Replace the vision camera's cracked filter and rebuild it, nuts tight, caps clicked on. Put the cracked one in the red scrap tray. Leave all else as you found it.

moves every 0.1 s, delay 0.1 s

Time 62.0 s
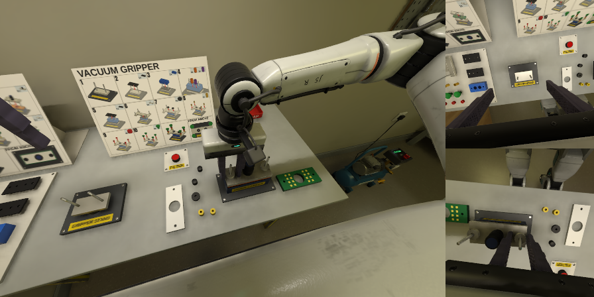C551 R507599299500600500400500492035e580523311 L401555286500600500597500525128e372513222 E486551

R500500500500555501500
R500500500500555500500
R500500499500555500500e498492499
R500500500500555500500
R500500500500555500500
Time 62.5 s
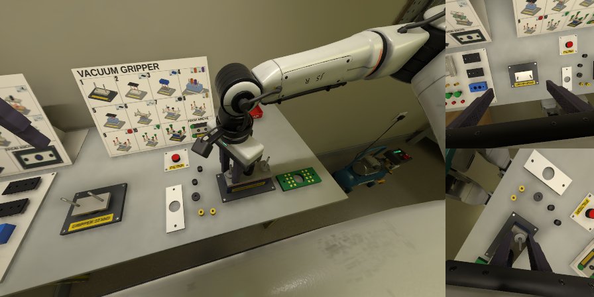C551 R507599299500600500444500583035e580521310 L401555286500600500597500525128e372513222 E486551

R500500500500555500500
R500499500500555501500e501494498
R500500500500555501500
R500500500500555500500
R500500500500554500500e498493499
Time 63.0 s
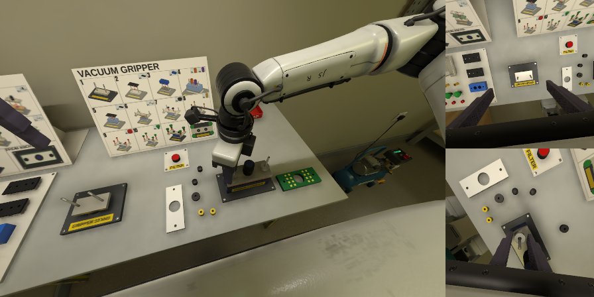C551 R507599299500600500545500590035e580518310 L401555286500600500597500525128e372513222 E486551

R500500500500554500500
R500500500500555500500
R500500500500555500500e499493498
R500500500500555500500
R500500500500555500500
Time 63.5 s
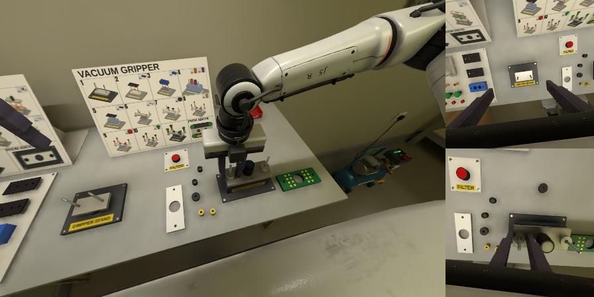C551 R507599299500600500599500516035e579515309 L401555286500600500597500525128e372513222 E486551

R500500500500555500500e498491498
R500500500500555500500
R500499500500551500465
R500500500500531500500
R500500500500511500500
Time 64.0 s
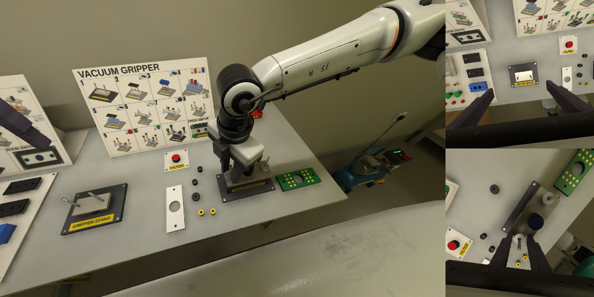C551 R507599299500600500560500420035e579511308 L401555286500600500597500525128e372513222 E486551

hold
hold
hold
R500500500500496500500
R500500500500476500500
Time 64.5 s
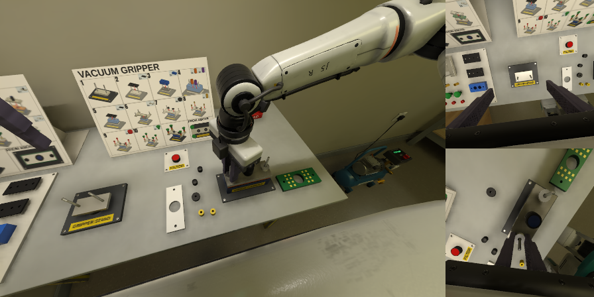C551 R507599299500600500557501418023e579510308 L401555286500600500597500525128e372513222 E486551

R500500500500455500500
R500500499500447500500e501505501
R500500499500445500500
R501500499500445500500
R501500499500445500500
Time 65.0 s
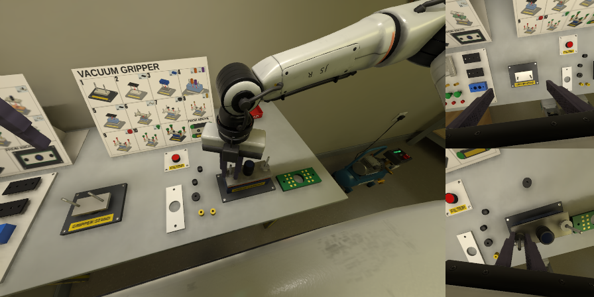C551 R507599299499600500600501492023e579513308 L401555286500600500597500525128e372513222 E486551

R501500499500445500500
R501500499500445500500e500504501
R501500499500445500500
R501500499500445500500
R502500499500445500500
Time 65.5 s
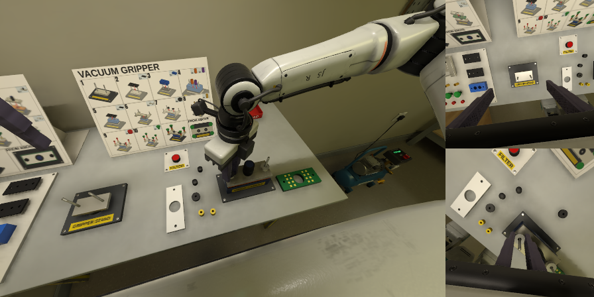C551 R506599299500600500557500583023e580517310 L401555286500600500597500525128e372513222 E486551

R502500500501445500500e501504500
R502500500501445500500
R502500500500445499500
R502500500500445499500
R502500500500445499500e500502501
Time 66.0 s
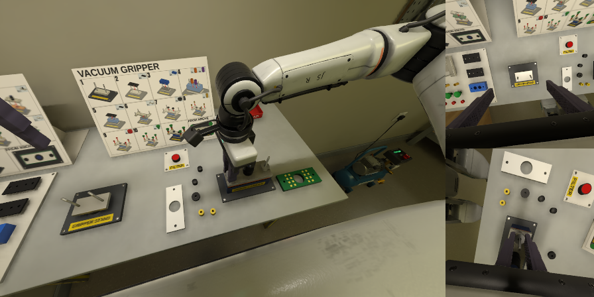C551 R506599299499600500456500590023e580520310 L401555286500600500597500525128e372513222 E486551

R502500500501445500500
R501500501501445500500
R501500501501445499500
R501500501501445499500e500503501
R501500501500445500500
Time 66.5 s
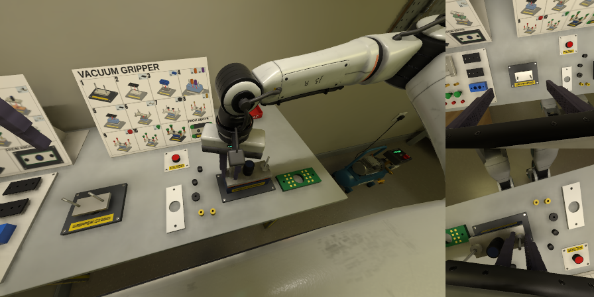C551 R507599299500600500400500506023e581523311 L401555286500600500597500525128e372513222 E486551

R501500501500445500500
R501500501501445500500e500501500
R501500501501445500500
R500500501501445500500
R500500501500449500515
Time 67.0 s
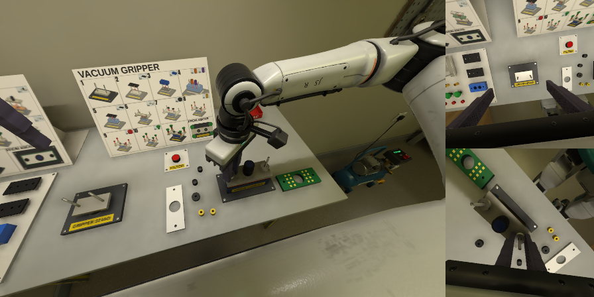C551 R507599299500600500446500416023e581525311 L401555286500600500597500525128e372513222 E486551

R500500500500468500512
R500500500501489500500
hold
hold
hold
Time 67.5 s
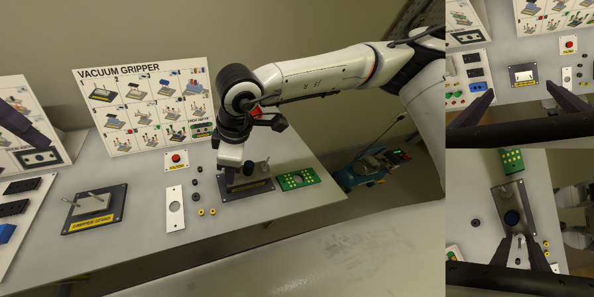C551 R507599299500600500482500402035e581527311 L401555286500600500597500525128e372513222 E486551

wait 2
R500500500500523500500e499495499
R500500500500547500500
R500499500500555500500
R500499500500555500500
R500500500500555500500e500496500
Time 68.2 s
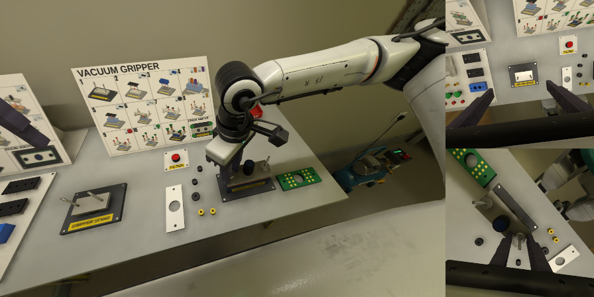C551 R507598299500600501432500427035e581524311 L401554286500600500597500525128e372513222 E486551

R500501500500555500500
R500501500500555500500e500493499
R500500500500555501500
R500499500500555501500
R501500500499555500500
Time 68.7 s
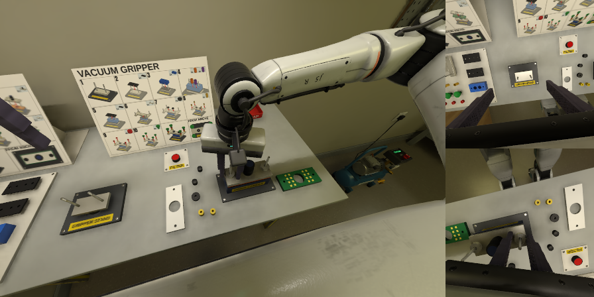C551 R507599299500600501403500523035e580522310 L401555286500600500597500525128e372513222 E486551

R500500500500555500500
R499500500500555500500e499493499
R500500500500555500500
R500500500500555500500
R500500500500555500500
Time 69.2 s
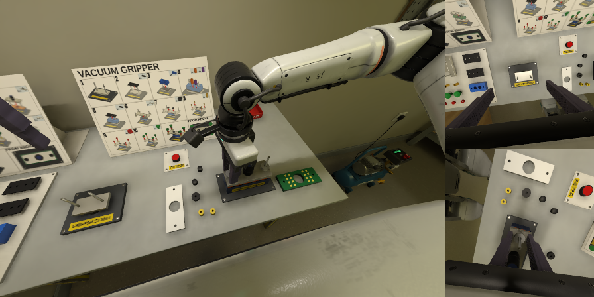C551 R507599299500600500462500593035e580519310 L401555286500600500597500525128e372513222 E486551

R500500500500555500500e500491498
R500500500500555500500
R500500500500554500500
R500500500500555500500
R500500500500555500500
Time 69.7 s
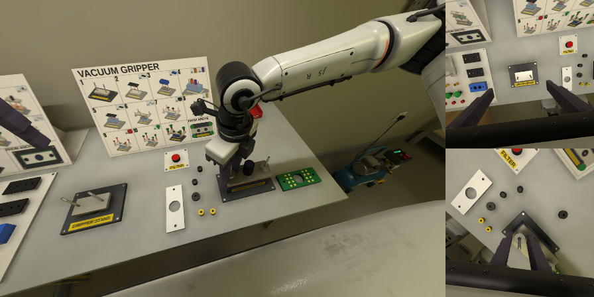C551 R507599299500600499570500572035e580516309 L401555286500600500597500525128e372513222 E486551

R500500500500555500500e498491498
R500500500500555500500
R500500500500555500500
R500500500500555499500
R500499500500555499500
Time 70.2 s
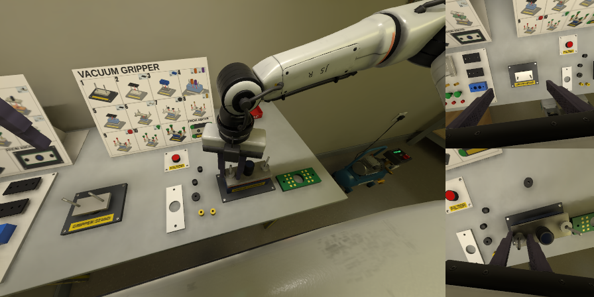C551 R507599299499600500597501474035e580513308 L401555286500600500597500525128e372513222 E486551

R500500500500551500465e497490497
R500500500500531500500
R500500500500510500500
R500500500
R500500500500500500500
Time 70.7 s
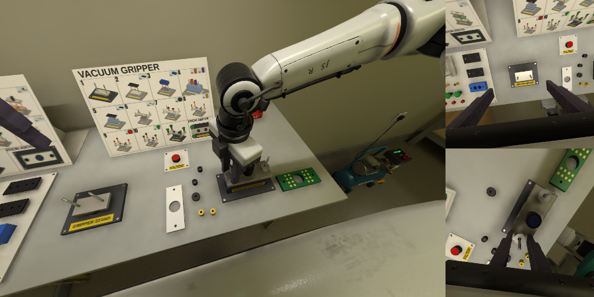C551 R507599299500600500557500418026e578510308 L401555286500600500597500525128e372513222 E486551

hold
R500500500500496500500
R500500500500477500500
R500500500500456500500
R500500500500446500500
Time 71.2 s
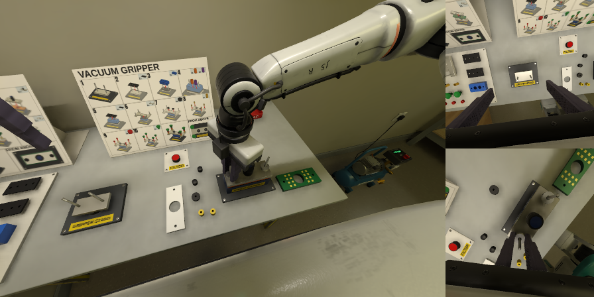C551 R507599299500600500569500427023e579510308 L401555286500600500597500525128e372513222 E486551

R501500500500445500500
R501500499500445500500
R501500499500445500500e501505501
R501500499500445500500
R501500499500445500500
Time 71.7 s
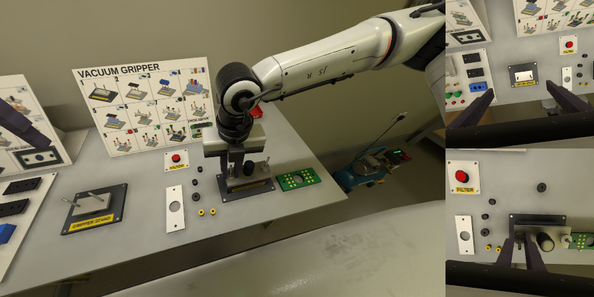C551 R507599299500600500597500523023e580515309 L401555286500600500597500525128e372513222 E486551

R501500499500445500500
R501500500500445500500e501505501
R501500500500445500500
R501500500500445500500
R501500500500445500500e501503500
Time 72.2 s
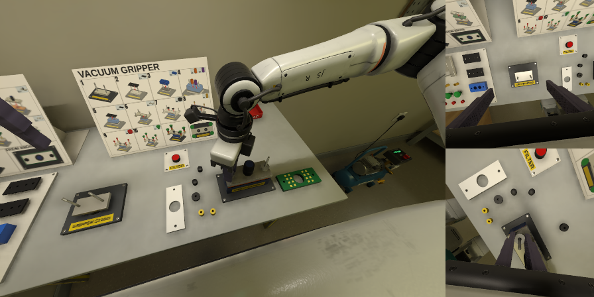C551 R506599299500600500528500596023e580518310 L401555286500600500597500525128e372513222 E486551

R501500500500445500500
R501500500500445500500
R501500500500445500500
R501500500500445500500e502504501
R501500500500445500500
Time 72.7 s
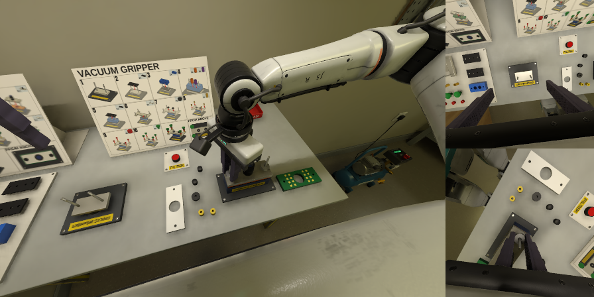C551 R507598299500600500430500571023e580521310 L401555286500600500597500525128e372513222 E486551

R501500500500445500500
R501500501500445500500
R501500501500445500500e501502500
R501500501500445500500
R501500501500445500500
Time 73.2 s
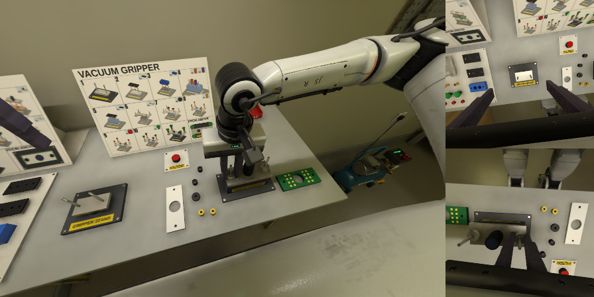C551 R507599299500600500403500474023e581524311 L401555286500600500597500525128e372513222 E486551

R501500500500445500500
R500500500500445500500e499501500
R500500500500449500514
R500500500500468500512
hold
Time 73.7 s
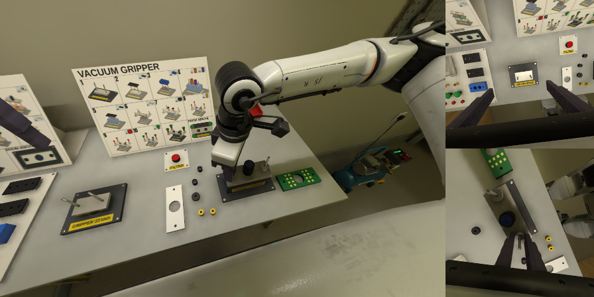C551 R507599299500600500473500404023e581526311 L401555286500600500597500525128e372513222 E486551

hold
hold
hold
hold
hold
R500500500500523500500
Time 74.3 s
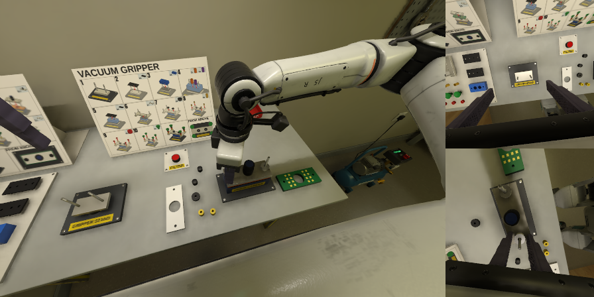C551 R507599299500600500482500402035e581526311 L401555286500600500597500525128e372513222 E486551

R500500500500547500500
R500500500500554500500e499493499
R500500500500555500500
R500499500500555500500
R500500500500555500500
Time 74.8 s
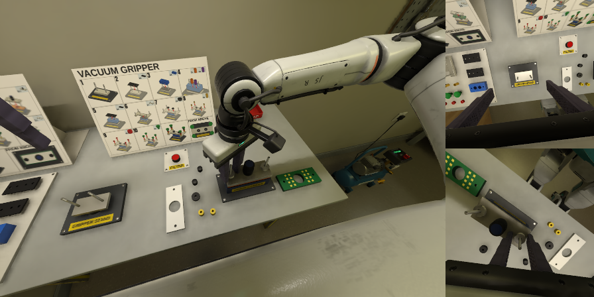C551 R507598299500600500418500442035e581524311 L401555286500600500597500525128e372513222 E486551

R500500500500555500500
R500500500500555500500e500494499
R500500500500555500500
R500500500500555500500
R500500500500555500500
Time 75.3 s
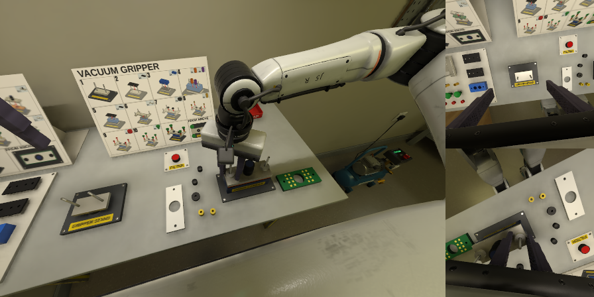C551 R507598299500600500410500543035e580522311 L401555286500600500597500525128e372513222 E486551

R500500500500555501500e501492498
R500500500500555501500
R500499500500555500500
R500500500500555500500
R500500500500555500500
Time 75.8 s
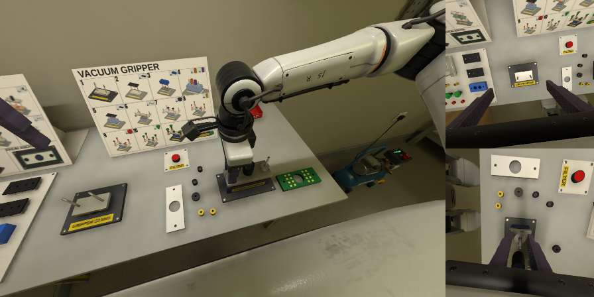C551 R507599299500600500483500598035e580519310 L401555286500600500597500525128e372513222 E486551

R500500500500555500500e499492498
R500500500500555500500
R500500500500555500500
R500500500500555500500
R500500500500555500500
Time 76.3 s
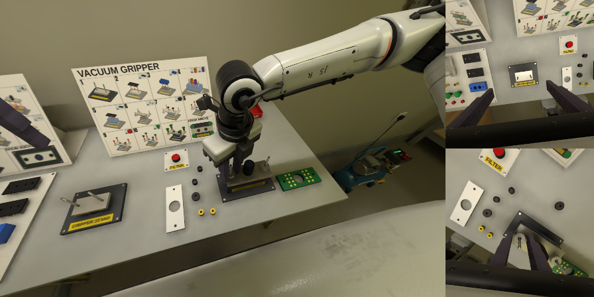C551 R507598299500600500584500555035e580516309 L401555286500600500597500525128e372513222 E486551

R500500500500554500500e498490498
R500500500500554500500
R500500500500555500500
R500500500500555500500
R500500500500551500465
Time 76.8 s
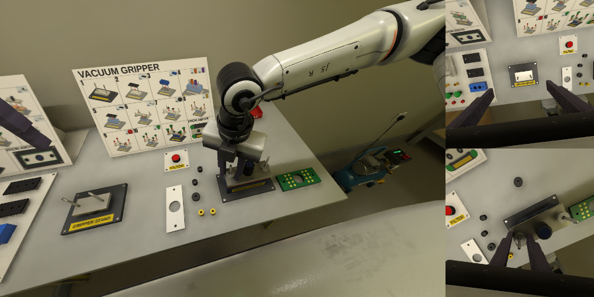C551 R507599299499600500589501455035e579512308 L401555286500600500597500525128e372513222 E486551

R500500500500532500500
hold
hold
hold
R500500500500500500500
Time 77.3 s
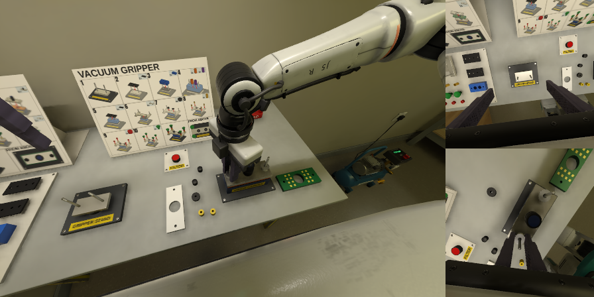C551 R507599299500600500557501418023e579511308 L401555286500600500597500525128e372513222 E486551

R500500500500496500500e499497499
R500500500500477500500
R500500500500456500500
R500500500500447500500
R501500499500445500500
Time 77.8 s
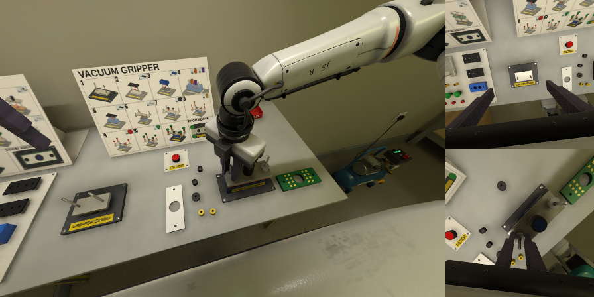C551 R507599299499600500582501442023e579511308 L401555286500600500597500525128e372513222 E486551

R501499499500445500500e501505501
R501499499500445499500
R501500499500445500500
R501499499500445500500
R501499499500445499500e500503501
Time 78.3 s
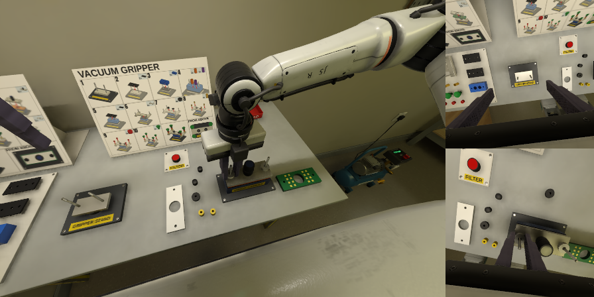C551 R507599299499600500590501543023e580516309 L401555286500600500597500525128e372513222 E486551

R501499499500445500500
R501499500500445500500
R501499500500445500500
R502499500500445500500e501503500
R502499500500445500500
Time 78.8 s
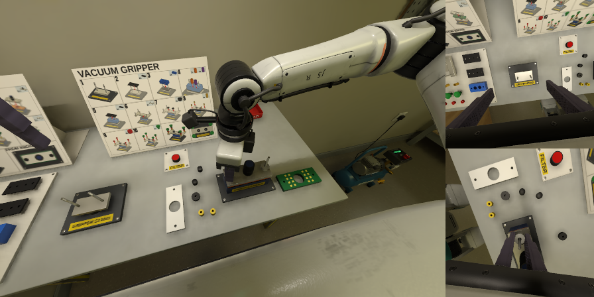C551 R506598299500600500507500600023e580519310 L401555286500600500597500525128e372513222 E486551

R501499500501445500500
R501499500501445500500
R501499500500445500500
R501499500500445500500e501501500
R501499501500445500500
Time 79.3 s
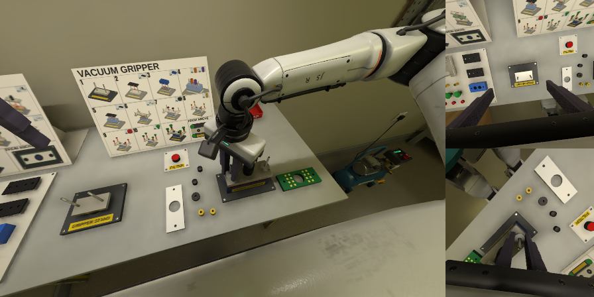C551 R507598299500600500417500555023e581522310 L401555286500600500597500525128e372513222 E486551

R501499501500445500500
R501499501501445500500
R501499501501445500500e500501500
R501499501500445500500
R501499501500445500500
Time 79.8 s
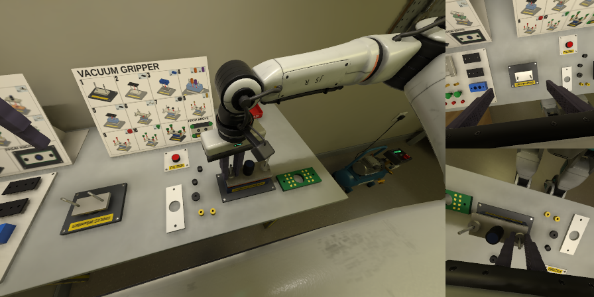C551 R507598299500600500411500455023e581524311 L401555286500600500597500525128e372513222 E486551

R500499500500445500500
R500499500500448500514e499501500
R500499500500468500512
R500499500500489500500
hold
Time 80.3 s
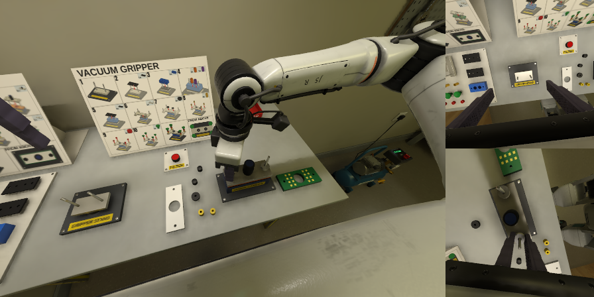C551 R507598299500600500481500402023e581525311 L401554286500600500597500525128e372513222 E486551

hold
hold
hold
hold
R500501500500525500500
R500501500500549500500
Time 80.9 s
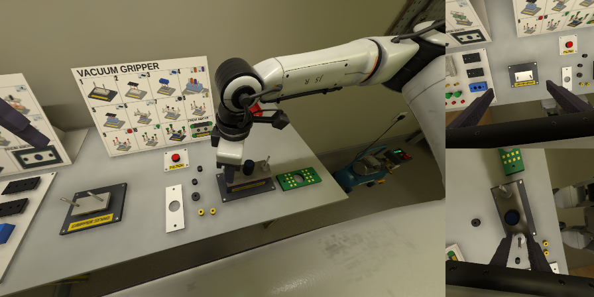C551 R507597299500600500482500402035e581525311 L401554286500600500597500525128e372513222 E486551

R500500500500556500500
R500500500500556500500e499493499
R500500500500557500500
R500500500500557500500
R500500500500557500500
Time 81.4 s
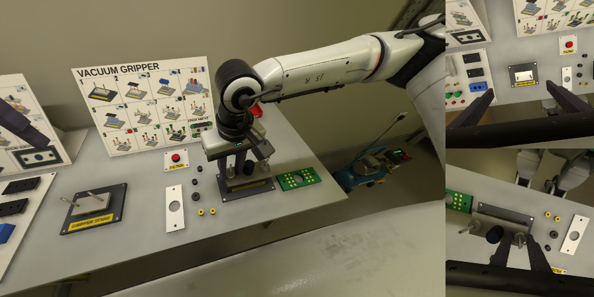C551 R507598299500600500403500474035e581523311 L401555286500600500597500525128e372513222 E486551

R500500500500557500500
R500500500500556500500e500493499
R500500500500556500500
R500500500500557500500
R500500500500557500500
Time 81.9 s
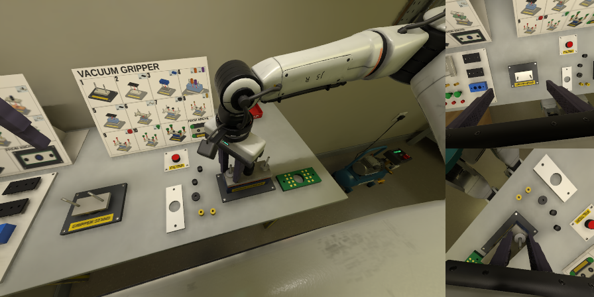C551 R507598299500600500425500566035e580521310 L401555286500600500597500525128e372513222 E486551

R500500500500557500500e500494499
R500500500500557500500
R500500500500556500500
R500500500501556500500e500491498
R500500500501557500500
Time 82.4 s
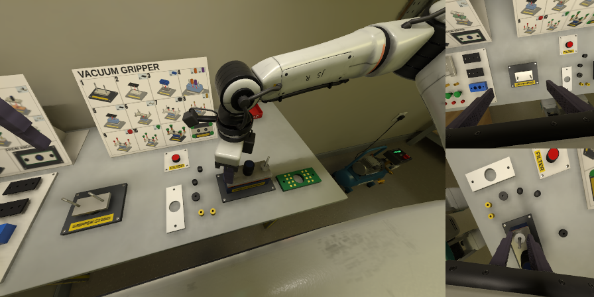C551 R507599299500600500534500594035e580519310 L401555286500600500597500525128e372513222 E486551

R500500500500553500465
R500500500500533500500
R500500500500511500500
hold
hold
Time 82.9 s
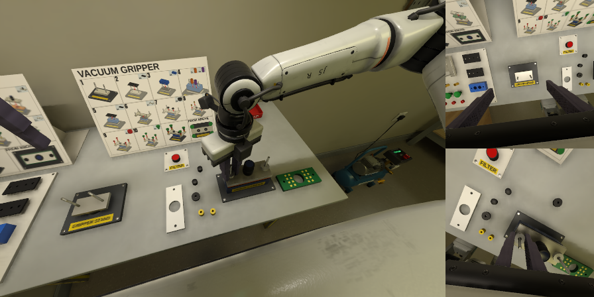C551 R507598299500600500582500557023e580516309 L401555286500600500597500525128e372513222 E486551

hold
R501500500500496500500
R501500500500476500500
R501500500500455500500
R500500500500446500500e501504501
R500500500500444500500
